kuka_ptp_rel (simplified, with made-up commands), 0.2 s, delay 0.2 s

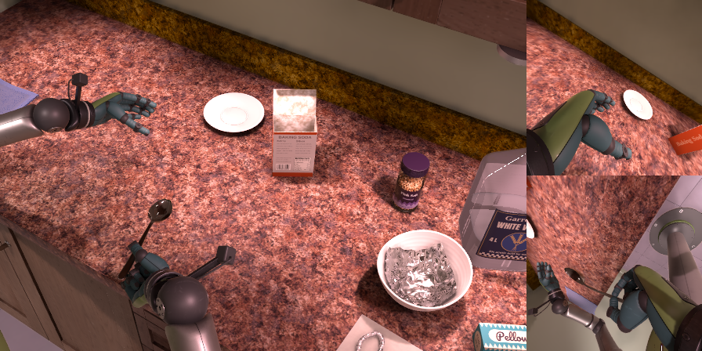R joints 56 43 -53 131 93 -62 155, 361 39 179, -15 99 2, 11 4 -99, 0, tips 18 38 106, 19 52 108, 6 45 62, -10 43 56, -22 42 51. L joints -7 63 8 114 34 -43 113, 568 435 96, 71 -53 -46, -54 -83 11, 89, tips 15 5 125, 21 -98 125, 4 -99 126, -13 -99 122, -28 -98 106. Camera 199 -604 1023, 39 57 -72, 84 -55 1

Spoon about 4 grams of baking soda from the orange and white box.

L: PTP_REL {A1 8.44, A2 -1.21, A3 -8.74, A4 -1.22, A5 -3.59, A6 -1.44, A7 4.52}
L: GRIP(88.8)
